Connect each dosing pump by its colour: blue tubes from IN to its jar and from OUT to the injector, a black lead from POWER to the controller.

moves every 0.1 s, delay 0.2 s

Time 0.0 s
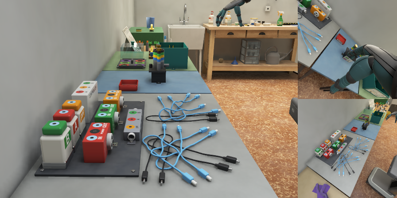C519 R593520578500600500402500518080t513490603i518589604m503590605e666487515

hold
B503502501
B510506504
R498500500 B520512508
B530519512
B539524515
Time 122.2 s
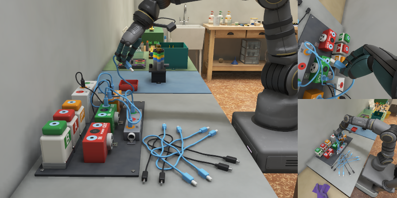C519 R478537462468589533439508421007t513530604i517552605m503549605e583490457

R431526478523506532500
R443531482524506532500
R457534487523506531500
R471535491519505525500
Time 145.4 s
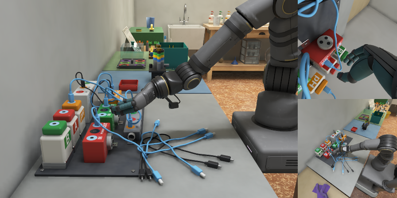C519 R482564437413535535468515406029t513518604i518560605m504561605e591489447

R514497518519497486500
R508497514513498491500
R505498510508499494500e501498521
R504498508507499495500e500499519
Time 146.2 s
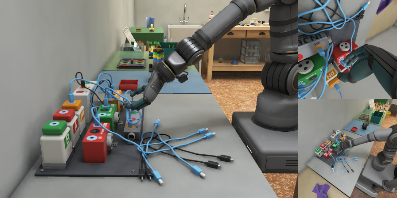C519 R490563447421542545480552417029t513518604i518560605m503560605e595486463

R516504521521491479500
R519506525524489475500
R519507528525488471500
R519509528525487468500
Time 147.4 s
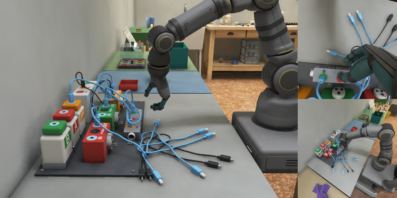C519 R505572468455572553566567466029t513518604i518560605m503560605e575493465

R504517514491491460500e451542514
R503518512487491462500
R503521511486492467500
R502523509487494475500
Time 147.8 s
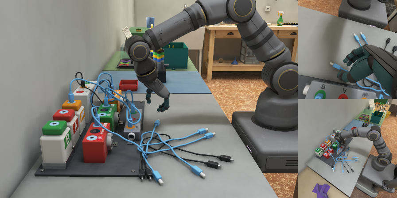C519 R508578472484587546591531473029t513518604i518560605m503560605e560505469

R502518506492496484500
hold
R501504501
hold
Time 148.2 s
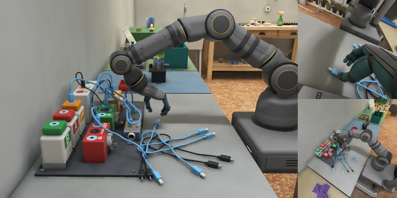C519 R509584474506594534597502477029t513518604i518560605m503560605e552515471

hold
R500501500
R499508499499501500500
R498517498498502500500
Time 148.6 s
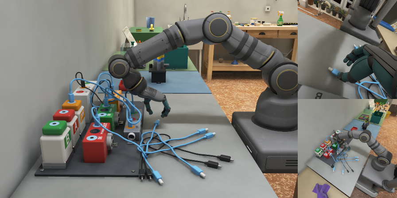C519 R509585474507594534598500478029t513518604i518560605m503560605e552515471

R498522498
R498523499
R499519500
R500514500
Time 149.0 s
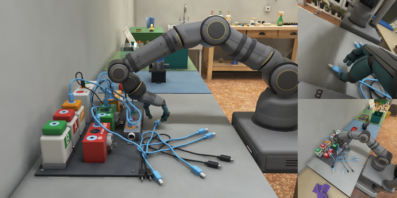C519 R509590473508594532597500476029t513518604i518560605m503560605e550518472

R500508500
hold
hold
hold
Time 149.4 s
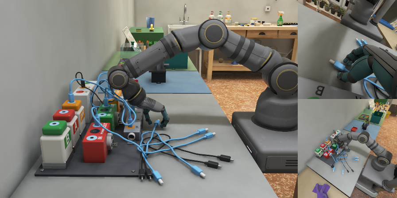C519 R509594473508594532597500476029t513518604i518560605m503560605e549520472

R500500501
hold
Rt500502500i500498500m500497500
Rt500504500i500496500m500495500
Ri500496500m500495500
Rt500504500i500496500m500495500
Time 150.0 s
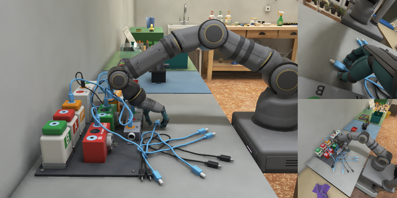C519 R508594473508594532597500476026t513520604i518558605m503558605e549520472

Rt500503500i500496500m500495500
Rt500503500i500496500m500495500
Rt500503500i500496500m500495500
Rt500503500i500496500m500494500
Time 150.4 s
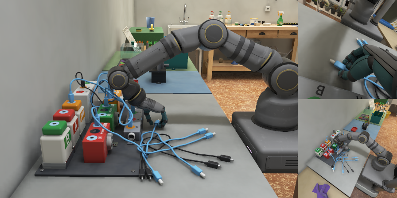C519 R508594473508594532597500476016t513524604i518554605m503552605e549520472

Rt500504500i500495500m500494500
Rt500504500i500495500m500494500
Rt499500500i500499500m500498499
Rt500507498i500495498m500496498
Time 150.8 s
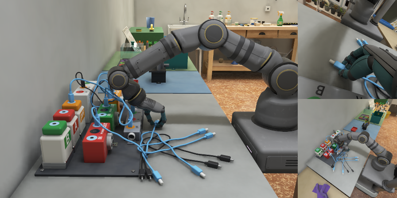C519 R509594473508594532597500476010t513526605i518550606m503547606e549520472

Rt501514496i499491497m500494497
Rt501518494i499489496m500493497
R500498500
R500491500
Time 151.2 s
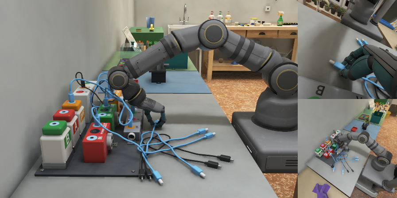C519 R508594473508594532597500476008t513527604i518548605m503545605e549520472

R500482500501500502500
R499475499505501508500
R499471498509503515500
R499473497513502524500
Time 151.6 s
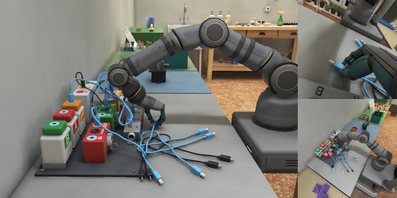C519 R508590473506594533597502476007t513527604i518548605m503545606e551517471

R500476497515501531500
R500479497515498536500
R499481497513497539500
R497482497510497541500
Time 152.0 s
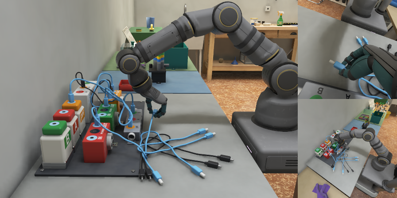C519 R507582473480586547591534477007t513527604i518548605m503545606e561503468

R496483497506498542500
R494483497502499542500
R492484496497500542500
R490485496492501541500
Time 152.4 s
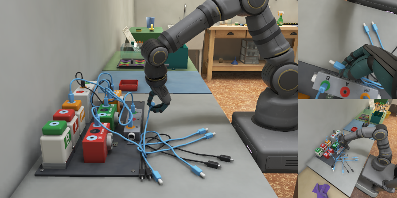C519 R505576472445564553568571484007t513527604i518548605m503545606e578492466

R489486495487501540500
R488487495482501538500
R487489496478501536500
R486490495473501532500
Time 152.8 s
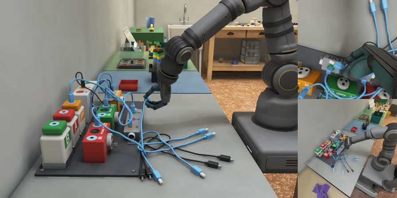C519 R501571471423540549532591475007t512527604i518548605m503545606e592487465

R486492496470501529500
R486493496466500526500
R487495497464500522500
R488497497461499518500
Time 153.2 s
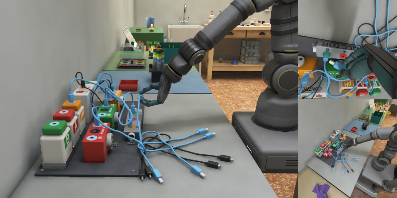C519 R496568469412526541501585448007t512527604i518548605m503546606e598485466

R490499497459497513500
R491501497458497509500
R492502498457497506500
R493504500457496503500
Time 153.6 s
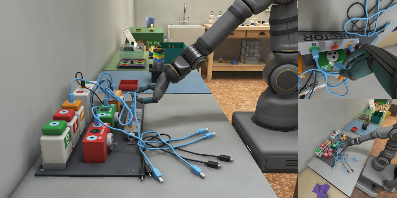C519 R492568468408525529490556418007t512527604i518548605m503546606e595486468

R495506501459494501500
R496511502465492499500
R498515502472492499500
R499513502482494499500
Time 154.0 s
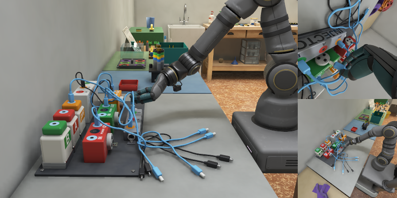C519 R490570467406533512493516401007t512527604i518548605m502546606e585489473

R499508501490497500500
hold
hold
hold
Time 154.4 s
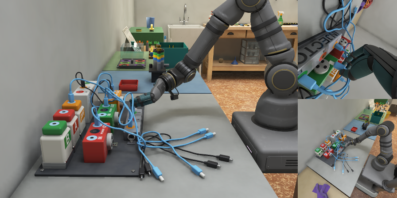C519 R490573467406534502498500400007t512527604i518548605m503546606e579492477

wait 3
R499500500
hold
hold
R498505501495500499500
R498510501490500499500
R498513501490500499500
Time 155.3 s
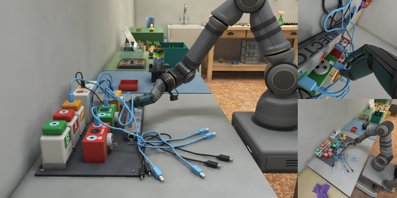C519 R490573467406534501498499400007t512527604i518548605m503546606e578492477

R498512501
R499511501
R499511501
R500512501
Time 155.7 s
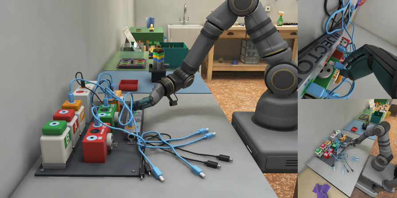C519 R489577467406535498498491400007t512527604i518548605m503546606e574495480

R500514501
R500517502
R499521503
R498524504
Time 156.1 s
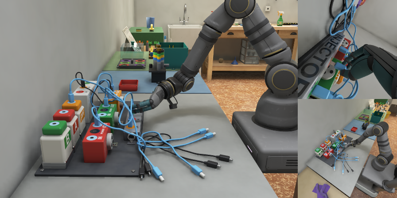C519 R490579467406533498499490401007t509528604i518548605m502547606e572497481

R497526505
R497501501500500499500
hold
hold
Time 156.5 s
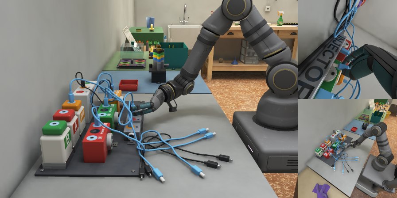C519 R489581466405532496500489401009t508533602i518552606m498558609e569499482

hold
hold
hold
R500489500t502511497i499489496
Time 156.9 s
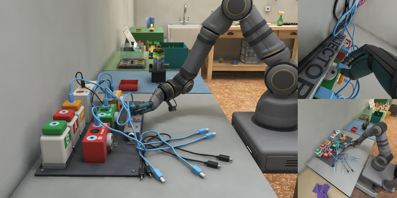C519 R489580467406533497499489401009t512530604i518550606m501553609e571498481

R500480500t501509498i499491497m503488495
R500480500
R500487500
Rt501513496i499492497
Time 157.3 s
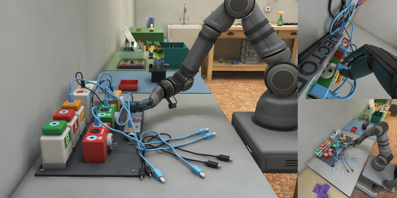C519 R489576467406533497499490401010t512527605i519548605m502551608e574496480

Rt501512496m501489495
hold
hold
hold
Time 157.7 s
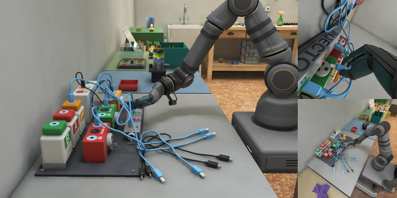C519 R489575467406533497499489401010t512527605i519548605m502551608e575495480

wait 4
R506492501
R511485501501501500500
R516481500508505500500
R517482499517510500500t502513496
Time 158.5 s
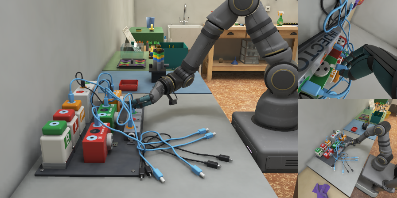C519 R490573467406533498499490401010t512526605i519548605m502550608e576494479

R516486498527513499500
R515490498535513497500
R514494499539512494500
R514496499541510491500t501514496i499492497
